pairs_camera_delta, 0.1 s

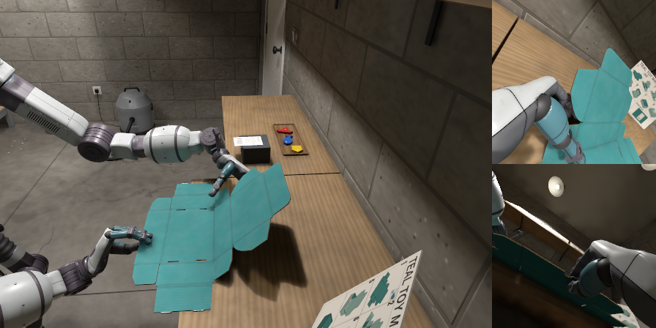R -292 225 994, 100 -2 7, 2 -86 -51, 0, tips 22 48 154, 29 69 155, 6 68 155. L -39 108 1122, -15 77 -62, -95 -27 -12, 65, tips 11 12 151, 30 -65 154, 6 -80 154. Base. Camera 1568, 1 -86 -51

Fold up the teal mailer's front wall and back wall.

R: position x=+0 y=+0 z=+0 grip=+1 thumb thumb_x=+1 thumb_y=+12 thumb_z=-5 index index_x=+0 index_y=-7 index_z=-3 middle middle_x=+0 middle_y=-4 middle_z=-3 | L: position x=-7 y=+6 z=-9 rotation rx=+0.9 ry=+1.1 rz=-3.7 grip=-1 thumb thumb_x=+0 thumb_y=+0 thumb_z=+0 index index_x=+0 index_y=-1 index_z=+0 middle middle_x=+0 middle_y=+0 middle_z=+0 | base forward=+0 left=+0 turn_left=+0.0
